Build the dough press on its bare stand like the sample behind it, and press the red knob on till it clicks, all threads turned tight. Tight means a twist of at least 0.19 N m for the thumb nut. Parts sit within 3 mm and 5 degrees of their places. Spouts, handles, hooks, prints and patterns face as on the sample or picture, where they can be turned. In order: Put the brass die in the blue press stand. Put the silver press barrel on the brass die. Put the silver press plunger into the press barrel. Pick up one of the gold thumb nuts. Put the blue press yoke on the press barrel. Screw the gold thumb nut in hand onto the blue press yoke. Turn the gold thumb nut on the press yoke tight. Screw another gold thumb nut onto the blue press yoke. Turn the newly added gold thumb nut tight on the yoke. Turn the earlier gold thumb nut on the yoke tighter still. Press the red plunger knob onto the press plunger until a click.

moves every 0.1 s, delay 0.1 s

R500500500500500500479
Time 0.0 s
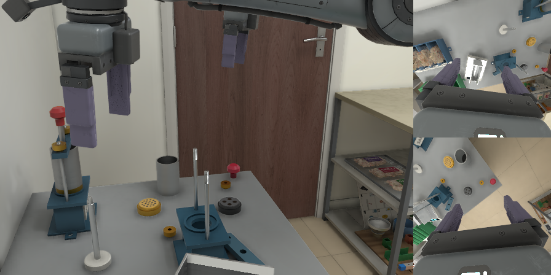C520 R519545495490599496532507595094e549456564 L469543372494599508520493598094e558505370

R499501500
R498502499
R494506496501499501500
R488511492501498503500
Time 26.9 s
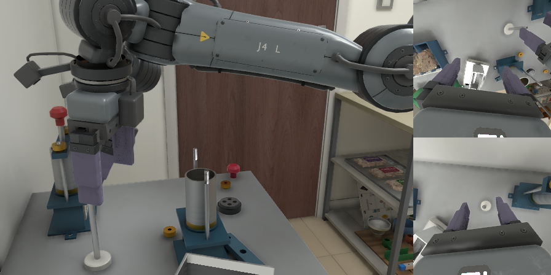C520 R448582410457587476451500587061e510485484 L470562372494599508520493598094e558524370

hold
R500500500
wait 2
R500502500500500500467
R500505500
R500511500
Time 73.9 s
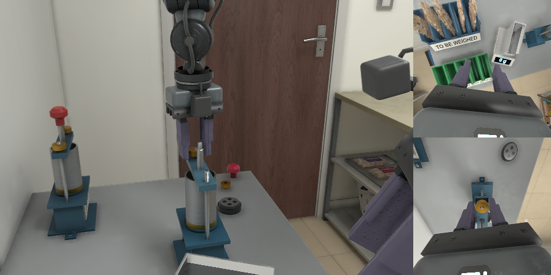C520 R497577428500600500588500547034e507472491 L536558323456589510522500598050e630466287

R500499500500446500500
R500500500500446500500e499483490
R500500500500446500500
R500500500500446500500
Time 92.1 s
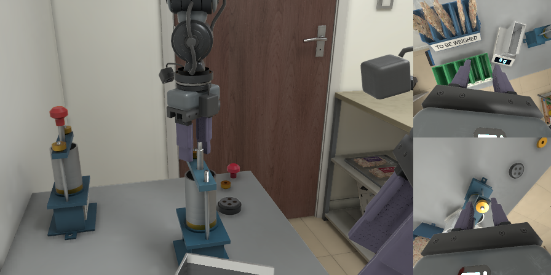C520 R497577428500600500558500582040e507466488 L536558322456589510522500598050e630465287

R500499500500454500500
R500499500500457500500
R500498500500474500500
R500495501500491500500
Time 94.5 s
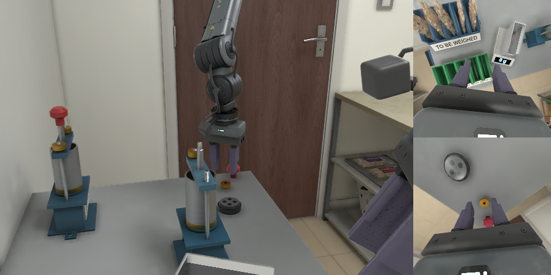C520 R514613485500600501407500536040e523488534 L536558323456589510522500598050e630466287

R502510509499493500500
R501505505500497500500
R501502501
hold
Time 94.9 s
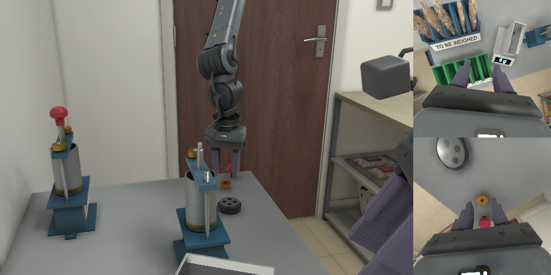C520 R515617488500600500404500528040e525490536 L536558323456589510522500598050e630466287

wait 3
R500501500
R500504500
R500509500
R500513500
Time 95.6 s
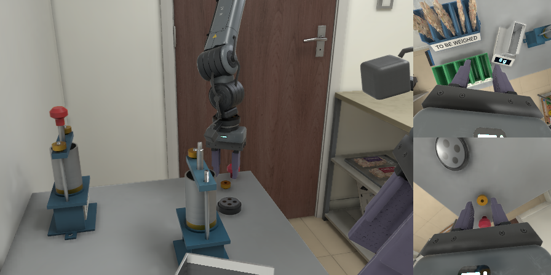C520 R515618488500600500404500528040e525491536 L536558323456589510522500598050e630466287

R500515500
R500514500
R500510500
R500505500
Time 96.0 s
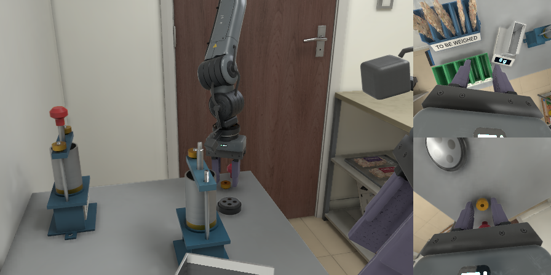C520 R515624488500600500404500528040e525494533 L536558322456589510522500598050e630466287

R500502500
hold
hold
hold
R500500501500500500478
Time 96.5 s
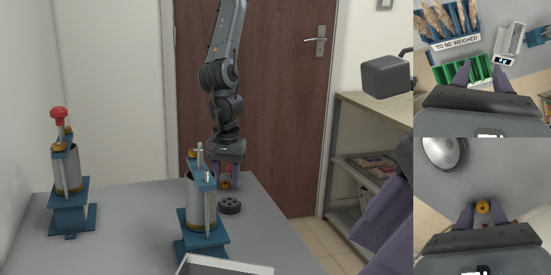C520 R515625488500600500404500528040e525495532 L536558322456589510522500598050e630466287

hold
R500500500
hold
hold
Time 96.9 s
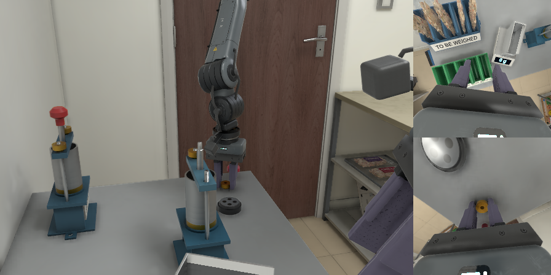C520 R515625488500600500404500528026e525495532 L536558323456589510522500598050e630466287

hold
R500499500
R500497500
R500491499500500500504
R500483497
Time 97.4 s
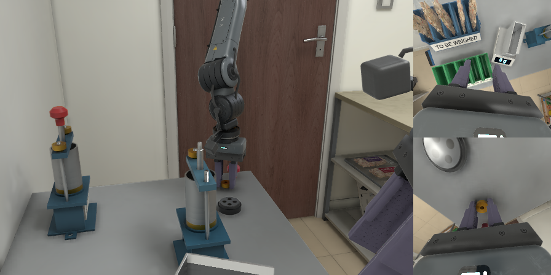C520 R515623488500600500404500528025e525494533 L536558322456589510522500598050e630466287

R500476490500496500500
R500472481500490500500
R501471472500486500500
R502471465500483500500
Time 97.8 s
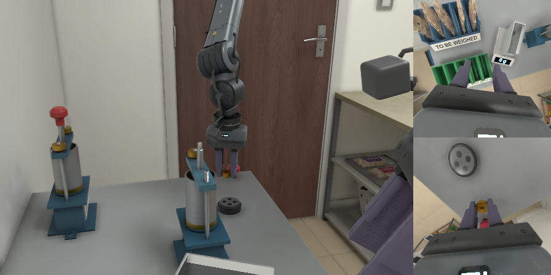C520 R515611480500600500401500515025e522488533 L536558323456589510522500598050e630466287

R502471461501482500500
R502470460501482500500
R502470461500482499500e483484469
R503471461500481499500
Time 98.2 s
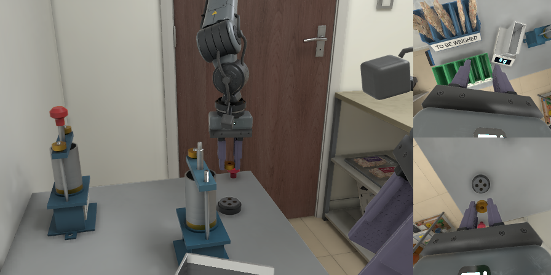C520 R516600464500600500400500491025e517485524 L536558322456589510522500598050e630466287

R502471461500481500500
R503471461500482500500
R502471461500482500500
R502471461500482500500
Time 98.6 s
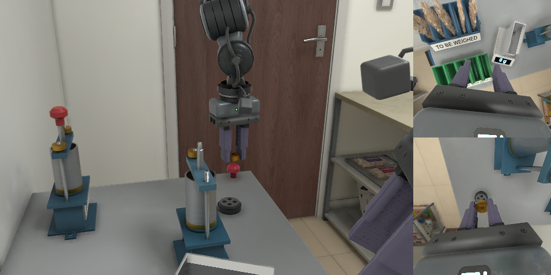C520 R517586447500600500407500462025e510477510 L536558322456589510522500598050e630466287

R502471461500482500500
R501471461500482500500
R498474461500482500500
R492478461500482500500
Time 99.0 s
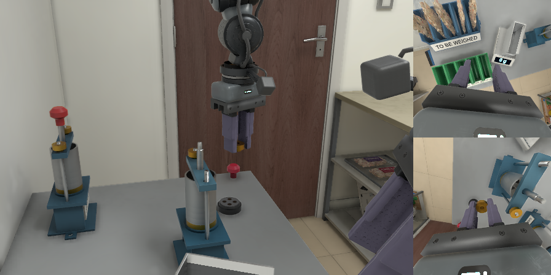C520 R517574430500600500422500438025e507470495 L536558323456589510522500598050e630466287

R486483461500482500500
R480488461500482500500
R476493464500483500500
R476496467500484500500
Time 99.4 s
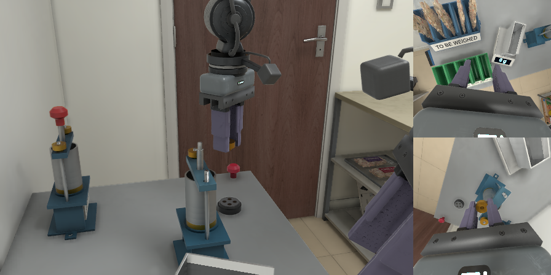C520 R510567412500600500442500418025e508464479 L536558322456589510522500598050e630466287

R481502475500488500500
R488509485499493500500
R494511494
R498508499
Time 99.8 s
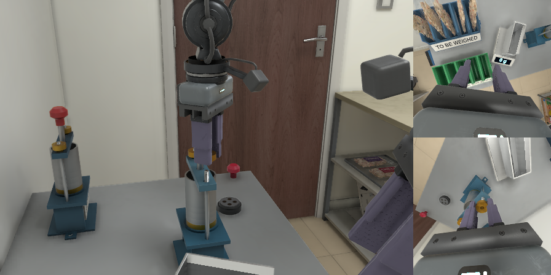C520 R502569403500600500455500410025e510465467 L536558323456589510522500598050e630466287

R500504500500491501500
R500501500500474500500
R500499500500465500500
R500500499500466500500e507472483
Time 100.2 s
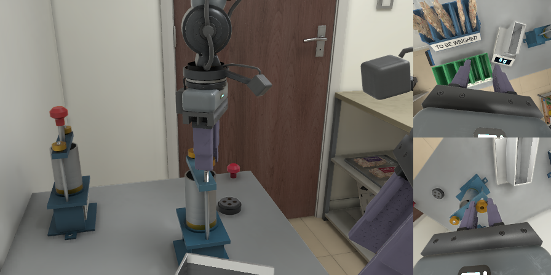C520 R502570403500600500480500402025e511464466 L536558322456589510522500598050e630466287

R501500499500470500500e515454470
R500499501500482500500e513465478
R499499502
hold
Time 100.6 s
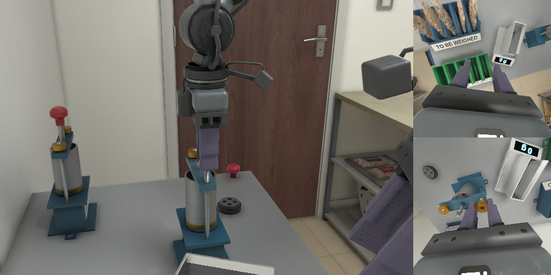C520 R502570403500600500516500401025e515450457 L536558322456589510522500598050e630466287

R500500500500500500500
hold
hold
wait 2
R499501500
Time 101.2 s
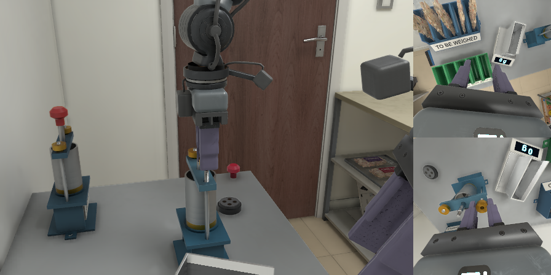C520 R502570403500600500516500401025e515450457 L536558323456589510522500598050e630466287

R499503500
R500505500
R500506500
R500506500
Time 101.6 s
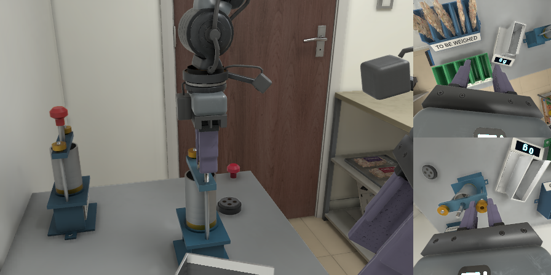C520 R502572403500600500516500401025e515451457 L536558322456589510522500598050e630466287

R500506500
R499506500
R500506500
R500505500
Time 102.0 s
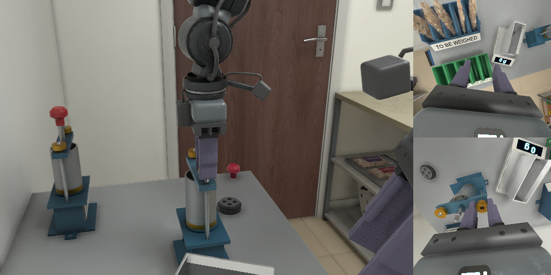C520 R502575403500600500516500401025e515453457 L536558322456589510522500598050e630466287

R500503500
R500502500
hold
hold
R500501500500512500500
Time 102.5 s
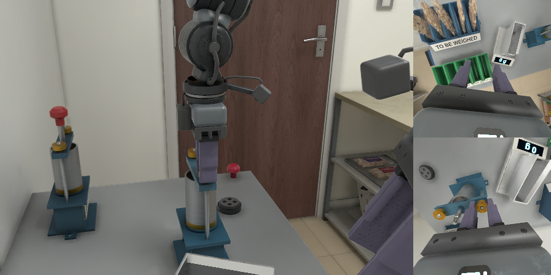C520 R502576403500600500516500401025e515454456 L536558323456589510522500598050e630466287

R500501500500525500500
R500501500500538500500
R500501500500548500500
R500501500500552500500
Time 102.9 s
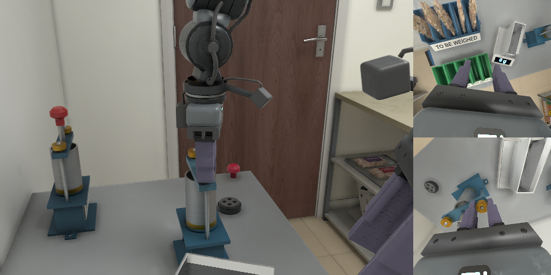C520 R502576403500600500472500404025e513459460 L536558323456589510522500598050e630466287

R500501500500553500500
R500501500500554500500
R500501500500553500500e497514506
R500501500500553500500
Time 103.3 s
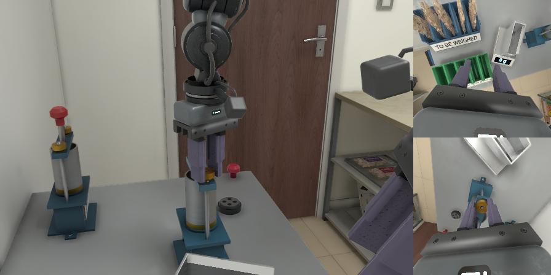C520 R502576403500600500416500446025e511465464 L536558323456589510522500598050e630466287

R500501500500553500500
R500501500500553500500
R500501500500553500500
R500500500500553500500
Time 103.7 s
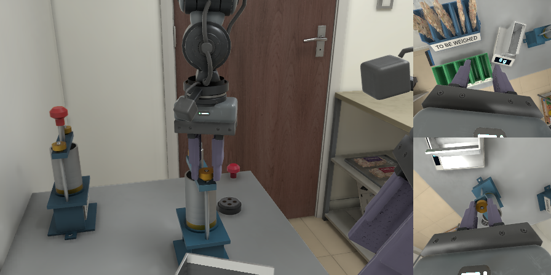C520 R502576403500600500406500535025e511473467 L536558322456589510522500598050e630466287

R500500500500553500500
R500500500500553500500
R500500500500553500500
R500500500500553500500e501507502
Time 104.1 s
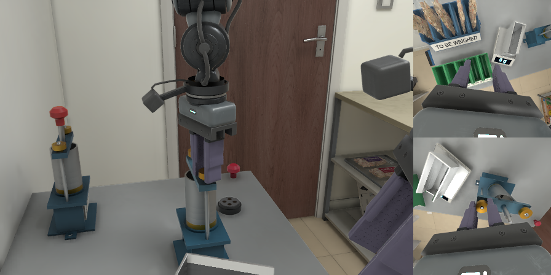C520 R502576403500600500452500588025e511478469 L536558322456589510522500598050e630466287

R500500500500553500500e500501500
R500500500500553500500e500499501
R500500500500553500500e500500500
R500500500500553500500e500499500
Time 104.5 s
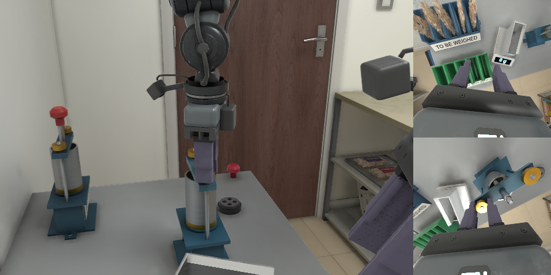C520 R502576403500600500541500591025e511480470 L536558322456589510522500598050e630466287

R500500500500553500500e500501501
R500500500500552500500e500501500
R500500500500552500500e500499500
R500500500500553500500e500500500
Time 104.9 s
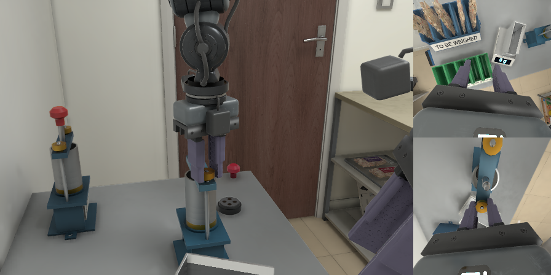C520 R502576403500600500590500543025e511481470 L536558322456589510522500598050e630466287

R500500500500553500500e500499500
R500500500500553500500e500500500
R500500500500553500500e500499500
R500500500500553500500
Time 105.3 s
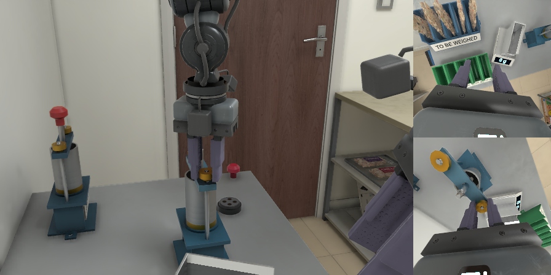C520 R502576403500600500589500454025e511480470 L536558322456589510522500598050e630465287

R500500500500551500500
R500500500500543500500e501508502
R500500500500532500500
R500500500500518500500
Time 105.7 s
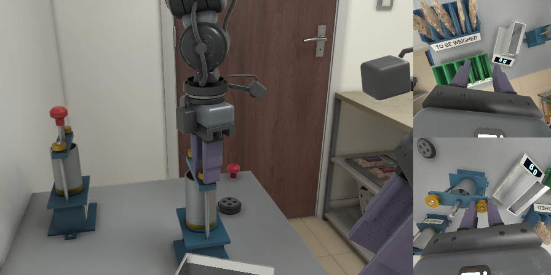C520 R502576403500600500538500407025e512484471 L536558322456589510522500598050e630466287

hold
hold
R500500500500496500510
R500500500500489500509
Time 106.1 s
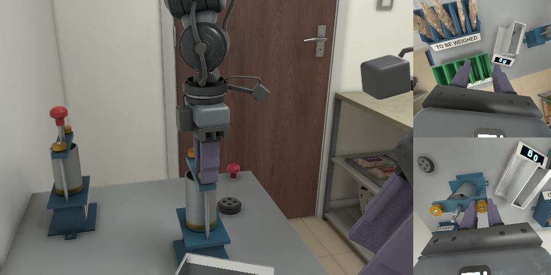C520 R502576403500600500529500404025e512484471 L536558323456589510522500598050e630466287

R500500500500471500500
R500500500500454500500e497479495
R500499499500448500500
R499499500500446500500e498480493
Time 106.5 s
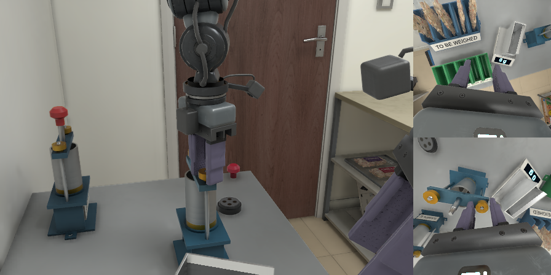C520 R502576403500600500573500431034e511478469 L536558323456589510522500598050e630465287

R501500500500446500500
R500500500500446500500
R500500500500446500500
R500499500500446500500
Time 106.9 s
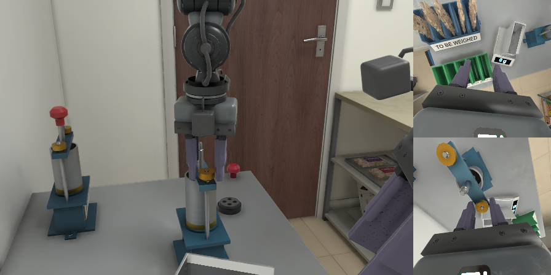C520 R502576403500600500600500508034e511471466 L536558322456589510522500598050e630466287

R500500500500446500500
R500500500500446500500
R500500500500446500500e503483491
R500500500500446500500
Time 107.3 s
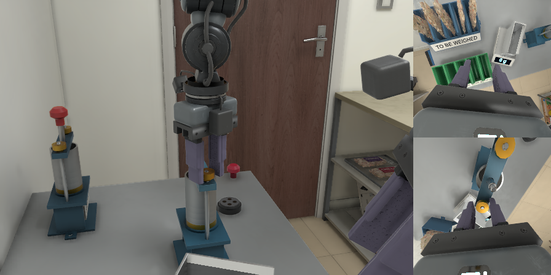C520 R502576403500600500569500573034e511466464 L536558322456589510522500598050e630466287

R500499500500447500500
R500500500500446500500e500492497
R500500500500446500500e499500501
R500500500500446500500e499499501
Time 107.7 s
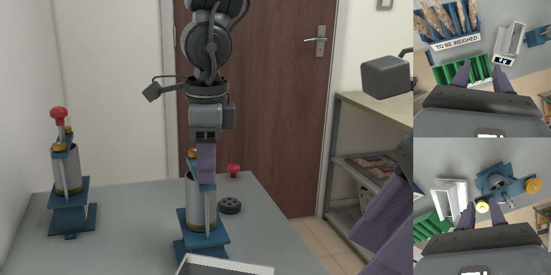C520 R502576403500600500492500600034e513460461 L536558322456589510522500598050e629465287

R500500500500446500500e500497499
R500500500500446500500e499500501
R500500500500446500500e500500500
R500500500500446500500e499499501
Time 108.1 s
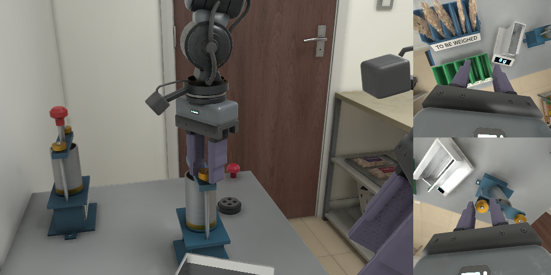C520 R502576403500600500415500553034e513460461 L536558322456589510522500598050e629465287

R500499500500446500500e500499500
R500500500500446500500e500500500
R500500500500446500500e499503502
R500500500500446500500e499503502
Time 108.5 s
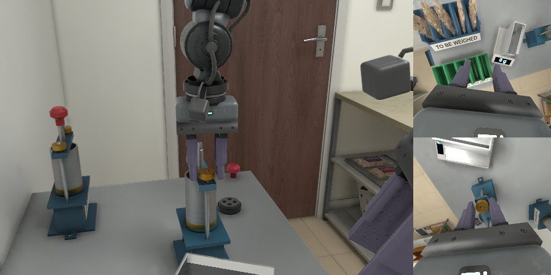C520 R502576403500600500402500482034e513460461 L536558322456589510522500598050e630466287

R500500500500446500500e500498499
R500500500500448500500e501498498
R500500500500457500500
R500500500500468500500
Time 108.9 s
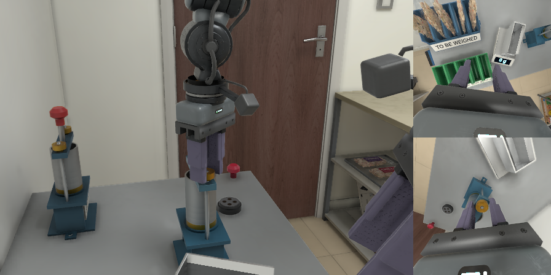C520 R502576403500600500446500416034e513460461 L536558322456589510522500598050e629465287

R500499500500482500500
hold
hold
R500500500500504500486
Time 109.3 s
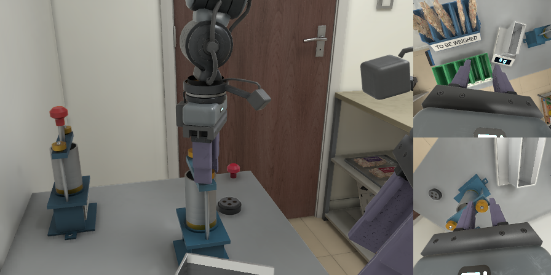C520 R502576403500600500475500403034e513458459 L536558323456589510522500598050e630465287

R500500500500511500500
R500500500500529500500
R500500500500546500500
R500500500500552500500
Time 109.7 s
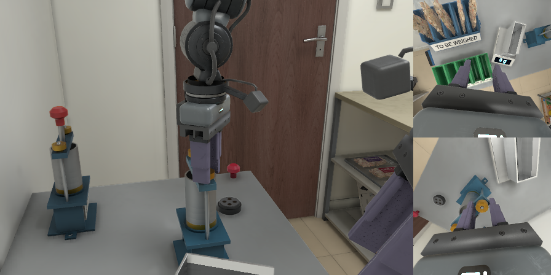C520 R502576403500600500445500417026e512461462 L536558322456589510522500598050e630465287

R500501500500554500500
R500501500500554500500
R500501500500554500500
R500501500500554500500
